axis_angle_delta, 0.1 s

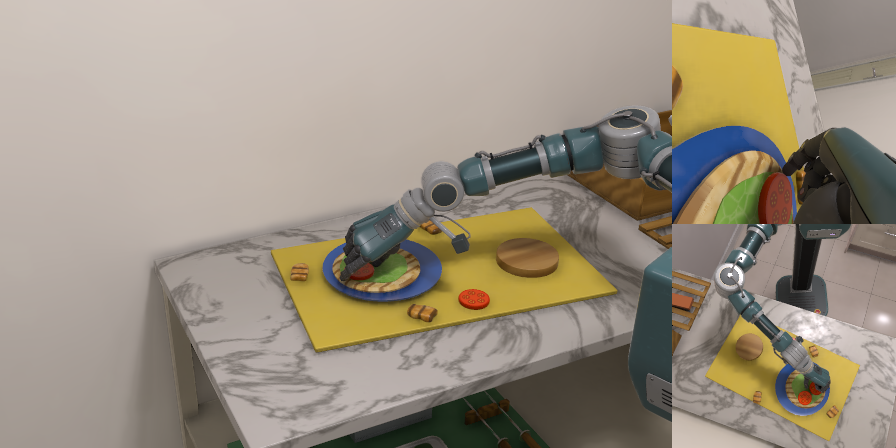R 699 -36 40, 54 -7 -84, 13 99 0, 41, tips 15 9 125, 15 85 126, 6 44 74, -10 41 66, -21 39 59. Base. Camera -252 973 920, 62 -61 -49, -71 -70 -1

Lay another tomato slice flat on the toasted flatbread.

position: -0.1 0.0 0.1; gripper: 4.3; thumb: 0.0 -0.2 0.0; index: 0.0 0.1 0.0; middle: 0.0 0.0 0.0; ring: 0.0 0.0 -0.1; little: 0.0 0.0 0.0
base: 0.0 0.0 0.0
